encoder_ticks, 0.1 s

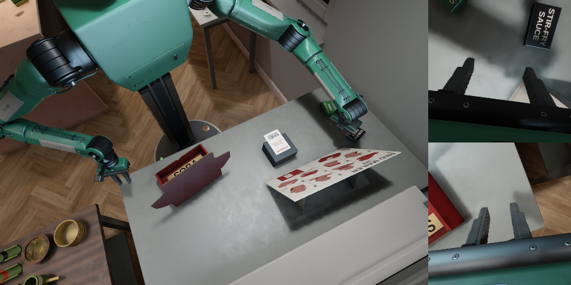R joints -44 54 -9 139 8 -72 73, 256 -360 147, 32 -14 -94, -42 -91 -1, 31. L joints 41 45 -51 57 47 -78 107, 622 566 91, -4 26 -97, 99 15 0, 73. Torso joints 816. Base. Camera 761 -132 1049, -41 18 -89, 58 81 -10
1548,2659,1942,3629,2141,1230,2879,31,2520,2562,1473,2701,2583,1164,3264,73,816,0,0,2048

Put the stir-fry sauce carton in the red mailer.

1538,2661,1946,3631,2138,1236,2882,31,2516,2568,1474,2715,2584,1161,3270,73,816,39,27,2049
